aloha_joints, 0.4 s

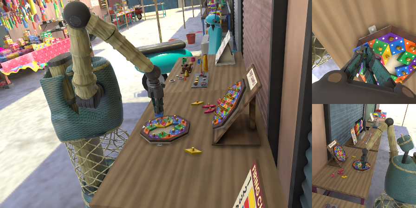R joints 168 22 8 139 -38 -38 -4, 476 -242 82, -1 1 -100, 63 -78 -2, 6. Torso joints 460. Base. Camera 621 -1534 707, -11 91 -41, 99 5 -15
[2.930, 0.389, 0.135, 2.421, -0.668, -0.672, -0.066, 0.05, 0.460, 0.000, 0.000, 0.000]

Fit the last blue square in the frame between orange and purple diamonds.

[2.947, 0.631, 0.163, 2.426, -0.922, -0.859, 0.116, 0.00, 0.460, 0.000, 0.000, 0.000]
